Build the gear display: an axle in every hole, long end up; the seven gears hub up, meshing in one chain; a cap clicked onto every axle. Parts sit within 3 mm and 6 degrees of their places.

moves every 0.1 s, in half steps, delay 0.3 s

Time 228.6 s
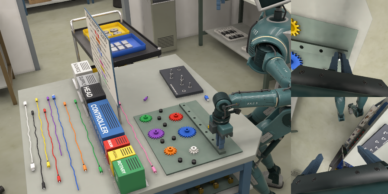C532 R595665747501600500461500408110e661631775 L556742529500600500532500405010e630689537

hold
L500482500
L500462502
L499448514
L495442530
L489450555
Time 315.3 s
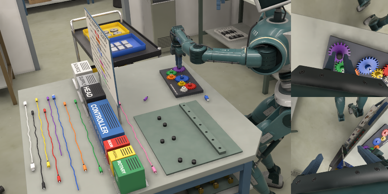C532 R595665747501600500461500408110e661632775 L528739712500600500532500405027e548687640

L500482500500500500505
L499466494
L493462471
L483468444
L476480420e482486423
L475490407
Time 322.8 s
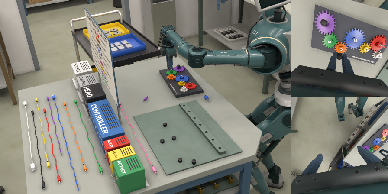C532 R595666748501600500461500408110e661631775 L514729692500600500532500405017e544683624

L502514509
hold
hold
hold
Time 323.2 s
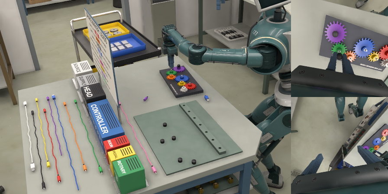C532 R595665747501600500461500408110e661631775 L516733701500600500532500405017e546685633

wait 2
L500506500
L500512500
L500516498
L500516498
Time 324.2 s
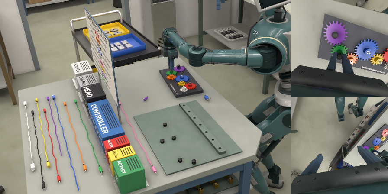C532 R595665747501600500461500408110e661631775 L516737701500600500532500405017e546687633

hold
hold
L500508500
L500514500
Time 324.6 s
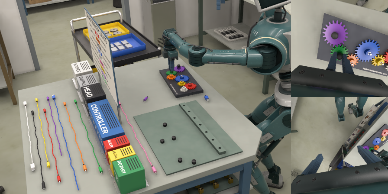C532 R595665747501600500461500408110e661631775 L516739702500600500532500405017e546687633

L500518500
L500524500
hold
hold
hold
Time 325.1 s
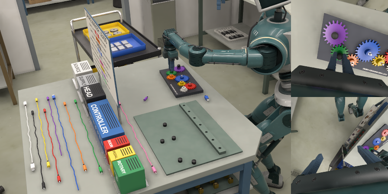C532 R595665747501600500461500408110e661631775 L516739701500600500532501405017e546687633

L500514500
L500506500
L500500500
L500494500
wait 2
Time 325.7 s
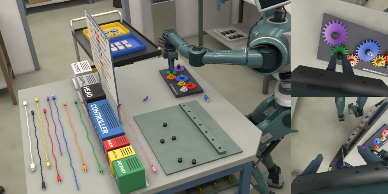C532 R595666747501600500461500408110e661632775 L516739702500600500532500405017e546687633

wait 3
L500502500
L500506500500500500510
hold
hold
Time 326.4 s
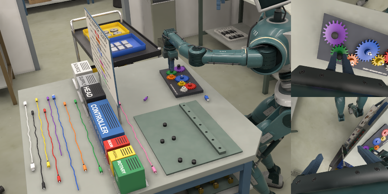C532 R595665747501600500461500408110e661631775 L516738702500600500532500405017e546687633

hold
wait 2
L500482500500500500505
L499464494
L497460470
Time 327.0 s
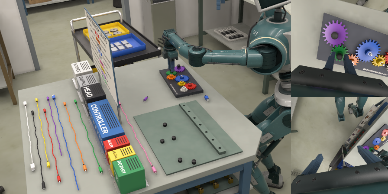C532 R595665747501600500461500408110e661631775 L516739702500600500532500405027e546687633

L493468443
L489480419
L486490404e491494411
Re500500502 L486498398e499496403
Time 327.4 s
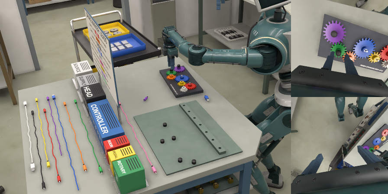C532 R595665748501600500461500408110e661631775 L516733699500600500532500405032e545685630

L487500394
L487502394
L487498394
L487500392
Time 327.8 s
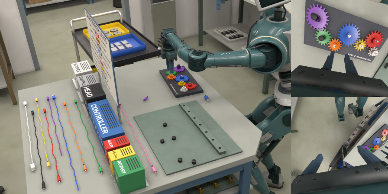C532 R595665747501600500461500408110e661631775 L513730679500600501532501405032e543683611

L485500393
L485502393e531496425
L485500393
L487500394
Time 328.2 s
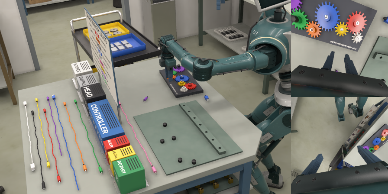C532 R595665747501600500461500408110e661631775 L511730656500600501532501405032e547685591

L487500394
L485500393
L485500393
L485500393
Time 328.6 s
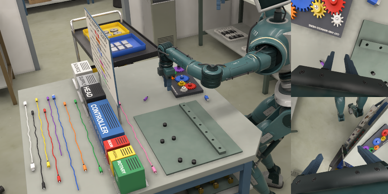C532 R595665747501600500461500408110e661632775 L508731633500600501532501405032e554685575

L485500393
L485502393
L486506396e530496468
L487514408e525498475
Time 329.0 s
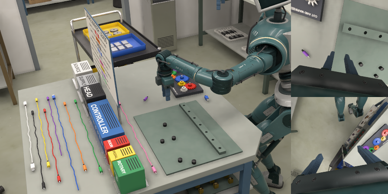C532 R595665747501600500461500408110e661632775 L505731609500600501532500405032e563686563

L489522425e519502482
L492530449e513506489
L495532470e508504494
L499526487
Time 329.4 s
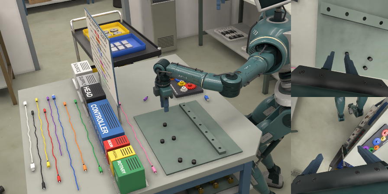C532 R595665747501600500461500408110e661631775 L502732587500600501532501405032e569685556

L501516496
L500508500
hold
hold
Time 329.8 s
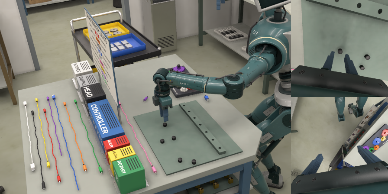C532 R595665747501600500461500408110e661631775 L501738580500600500532500405032e571686555

hold
hold
L500512498
L500524498
L500530498
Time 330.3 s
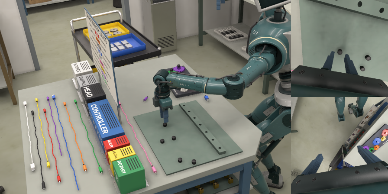C532 R595665747501600500461500408110e661631775 L501739579500600500532500405032e571687554

L500530500
L500522500
L500514500
L500506500
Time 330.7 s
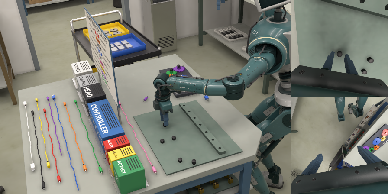C532 R595665747501600500461500408110e661631775 L501744579500600500532500405032e571687554

hold
L500500500500500500468
hold
hold
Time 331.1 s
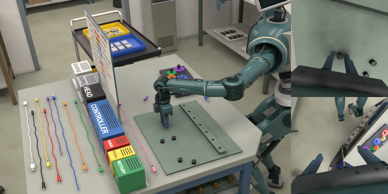C532 R595665747501600500461500408110e661631775 L501747579500600500532500405032e571688555

hold
hold
hold
L500482500
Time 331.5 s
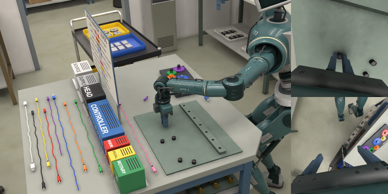C532 R595665747501600500461500408110e661631775 L501747579500600500532500405017e571688555

L501460502
L503442513
L504434526
L508440553
L509452580
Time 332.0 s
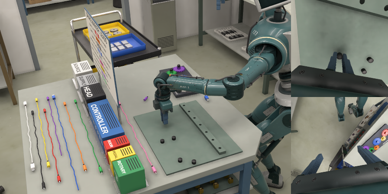C532 R595665747501600500461500408110e661631775 L501741580500600500532500405017e571687554

Re500502500 L513472598e471490526
L515490607e468492531
L515498609e466496537
L515502609
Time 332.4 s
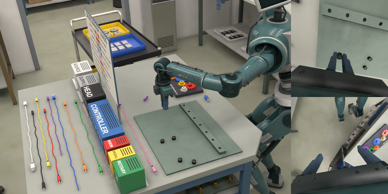C532 R595665747501600500461500408110e661631775 L503729593500600500532500405017e568686557

L515500609
L516500611
L516500611
L515500609
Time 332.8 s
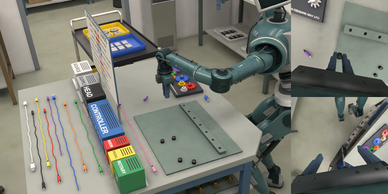C532 R595666747501600500461500408110e661632775 L506729617500600500532500405017e561684565

L515500609e464494571
L515500609e467492574
L515500609e470492581
L515500609
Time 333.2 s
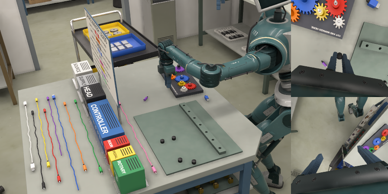C532 R595665747501600500461500408110e661632775 L509729641500600500532500405017e552685578

L514500611
L513500606
L512504596
L511508583
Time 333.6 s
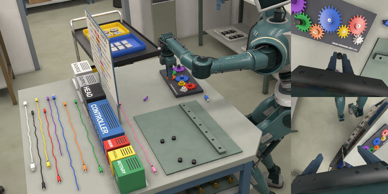C532 R595665747501600500461500408110e661632775 L512729665500600500532500405017e546683596

L508516562
L506520541
L503518519
L502514509
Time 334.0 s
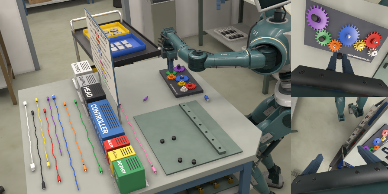C532 R595665747501600500461500408110e661632775 L515730684500600500532500405017e543684614

L500508502
hold
hold
hold
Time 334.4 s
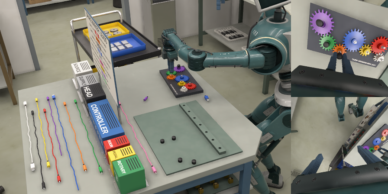C532 R595665747501600500461500408110e661632775 L515734688500600500532500405017e544686620

hold
L500504500
L500510500
L500516500
L500516500e499498498
L500516498e501502496
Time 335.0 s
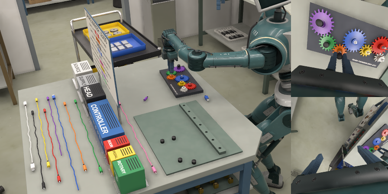C532 R595665747501600500461500408110e661632775 L515734688500600500532500405017e544686620

L500514500e501508496
L500510500e500506500
hold
hold
